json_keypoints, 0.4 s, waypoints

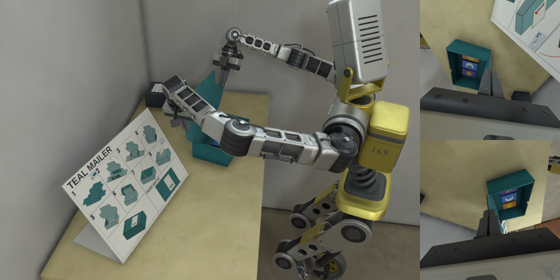R 583 -149 186, 1 50 -87, -100 4 2, 2. L 573 180 186, 2 -34 -94, 100 10 -1, 2. Base. Camera 23 1106 960, 35 -71 -62, -90 -44 0
{"right": {"points": [581.7, -209.2, 289.4, 593.5, -149.6, 185.3, 572.0, -148.7, 185.7]}, "left": {"points": [570.0, 221.1, 298.5, 583.4, 181.3, 185.6, 561.8, 179.2, 185.8]}, "base": [0.0, 0.0, 0.000]}

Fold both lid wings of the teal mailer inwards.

{"right": {"points": [547.0, -202.5, 288.6, 576.6, -149.3, 184.5, 554.6, -141.7, 184.8]}, "left": {"points": [539.7, 213.4, 298.6, 565.4, 180.1, 185.7, 544.4, 171.2, 185.8]}}
